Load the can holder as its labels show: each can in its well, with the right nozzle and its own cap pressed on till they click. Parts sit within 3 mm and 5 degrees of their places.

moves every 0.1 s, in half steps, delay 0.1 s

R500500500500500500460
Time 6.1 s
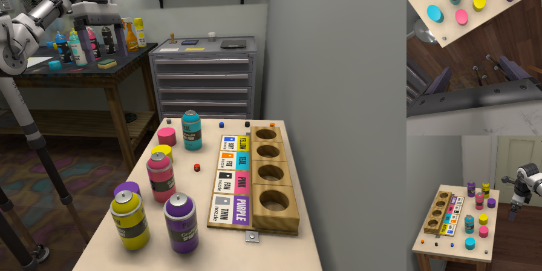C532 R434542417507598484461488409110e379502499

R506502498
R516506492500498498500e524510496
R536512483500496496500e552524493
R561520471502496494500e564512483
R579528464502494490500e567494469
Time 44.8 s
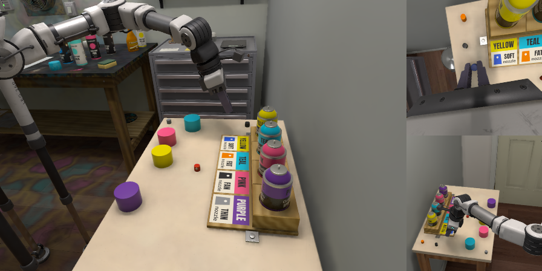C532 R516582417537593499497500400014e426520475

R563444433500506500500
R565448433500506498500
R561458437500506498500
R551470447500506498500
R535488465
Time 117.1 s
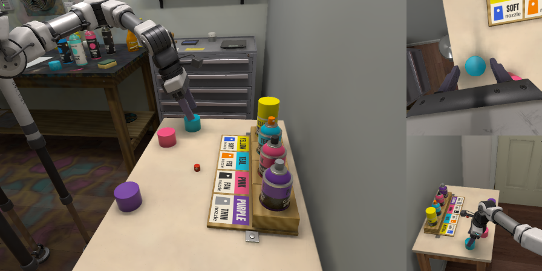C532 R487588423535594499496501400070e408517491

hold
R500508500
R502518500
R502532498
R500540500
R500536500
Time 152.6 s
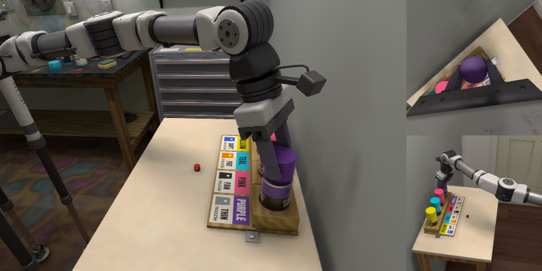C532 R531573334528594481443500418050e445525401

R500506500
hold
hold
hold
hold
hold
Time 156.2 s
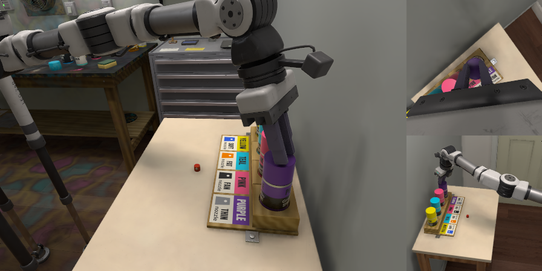C532 R532566333528594481443500418022e443523397

hold
R502542502
R502528500502500504500
R502512500
R502500500500502502540
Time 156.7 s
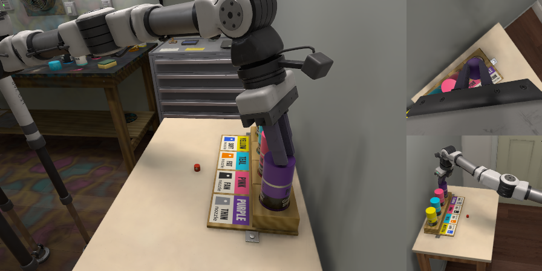C532 R532566333529594481443501418022e443523397

R502494500
R500490500500500500500
R498492500
hold
hold
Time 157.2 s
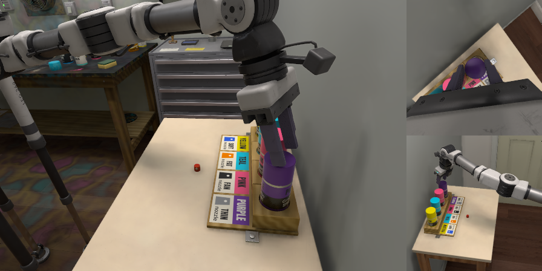C532 R532565333528594481443500418046e443522397

hold
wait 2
R500508500
R500518502500498498500
R498528502
R498534502
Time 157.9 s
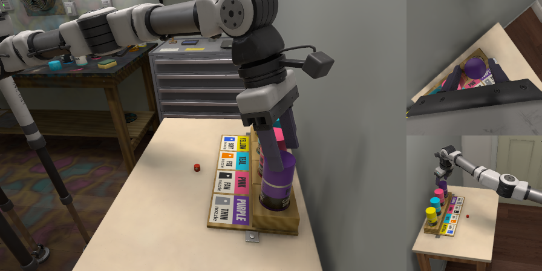C532 R532567333528594481443501418062e444523398

R496530500
R498522502500500500482
R498514502
R500508500
R500504500
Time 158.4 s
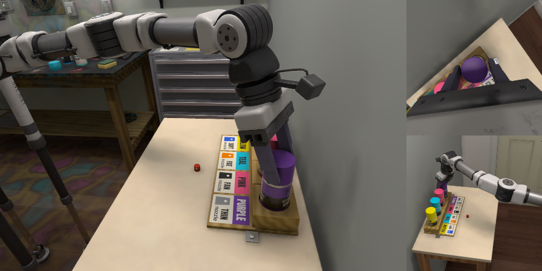C532 R531573334529594481444501417060e445525402

hold
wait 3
R500498500
R500494500
R500490500
R500486500
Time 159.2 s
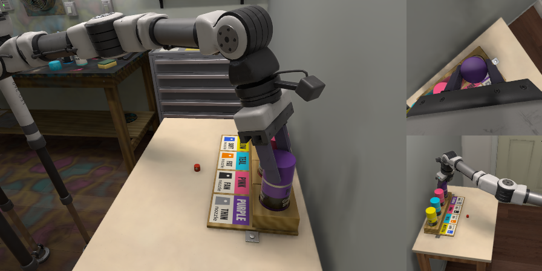C532 R531573334529594481444501417051e445525402

R500488500
hold
R500496500
hold
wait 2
R500504500
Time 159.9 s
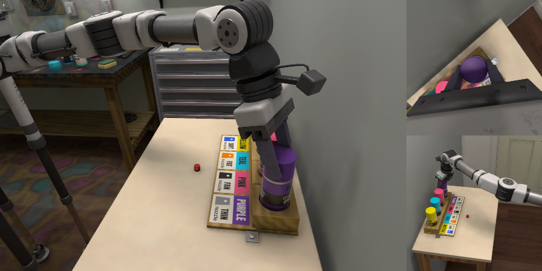C532 R531571334529594481443501418051e445524402

R500512500500500500511
R500512500
R500506500
hold
hold
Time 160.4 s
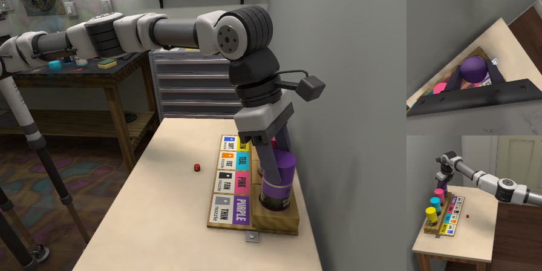C532 R531573333529594481444501417059e445525402

hold
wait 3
R498490500
R498474500
R500448500
R498430502
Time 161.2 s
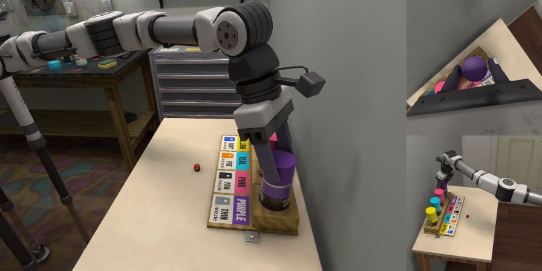C532 R531572334529594481443501418062e445524402

R482422508
R466426517
R449442527
R441462531
R450478525
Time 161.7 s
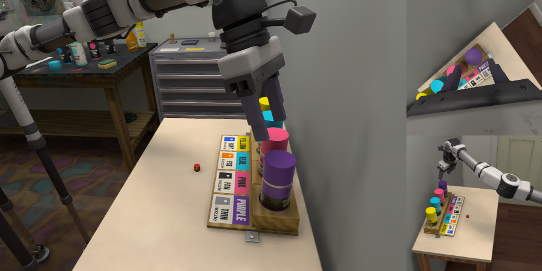C532 R526554336529594481444501417062e444514410

R466488517
R480494510
R490498506
hold
hold
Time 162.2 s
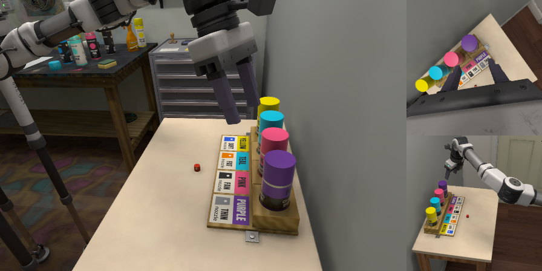C532 R516549341529594481444501417062e443510421

hold
hold
hold
hold
hold
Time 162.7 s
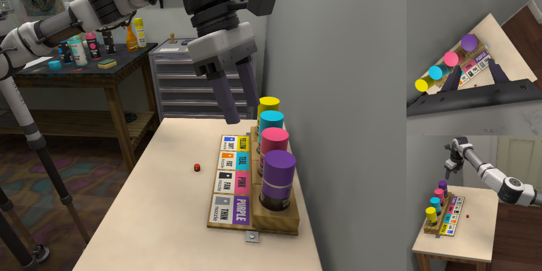C532 R516549341529594481444501417062e443510421

hold
hold
hold
hold
hold
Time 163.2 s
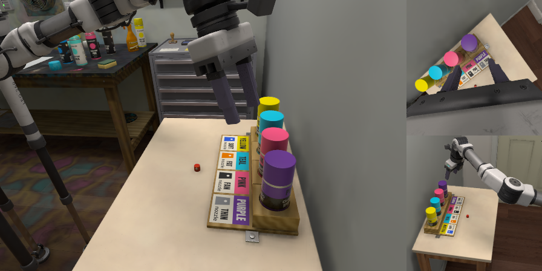C532 R516549341529594481444501417062e443510421

done
